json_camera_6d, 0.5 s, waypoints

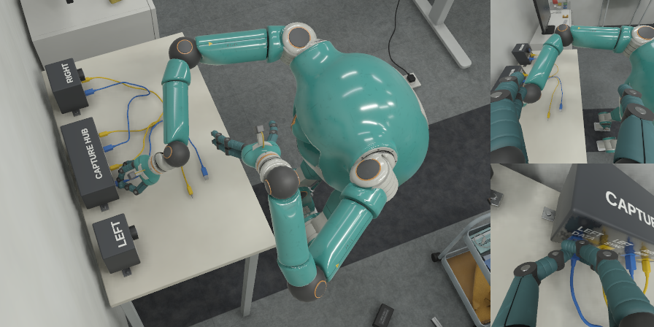R -361 57 1752, -74 35 57, -45 -89 -4, 0, tips 0 -7 142, 12 -6 142, -12 15 147. L -1 -77 1452, -34 -50 79, 94 -24 25, 126, tips 0 75 145, 12 -74 147, -12 -74 147. Base. Camera 1621, 3 -48 -88
{"right": {"position": [-0.361, 0.057, 1.752], "rotation": [-0.493, 0.289, -0.821, -0.451, -0.891, -0.043], "gripper": 0.000, "thumb": [0.000, -0.007, 0.142], "index": [0.012, -0.006, 0.142], "middle": [-0.012, 0.015, 0.147]}, "left": {"position": [-0.001, -0.077, 1.452], "rotation": [-0.063, -0.830, -0.554, 0.938, -0.239, 0.252], "gripper": 0.126, "thumb": [0.000, 0.075, 0.145], "index": [0.012, -0.074, 0.147], "middle": [-0.012, -0.074, 0.147]}, "base": [0.000, 0.000, 0.000]}

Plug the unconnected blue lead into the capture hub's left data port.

{"right": {"position": [-0.371, 0.059, 1.752], "rotation": [-0.491, 0.286, -0.823, -0.447, -0.894, -0.044], "gripper": 0.000, "thumb": [0.000, 0.022, 0.123], "index": [0.012, -0.023, 0.130], "middle": [-0.012, -0.017, 0.130]}, "left": {"position": [-0.003, -0.076, 1.452], "rotation": [-0.064, -0.830, -0.554, 0.938, -0.240, 0.250], "gripper": 0.126, "thumb": [0.000, 0.075, 0.145], "index": [0.012, -0.074, 0.147], "middle": [-0.012, -0.074, 0.147]}, "base": [0.000, 0.000, 0.000]}
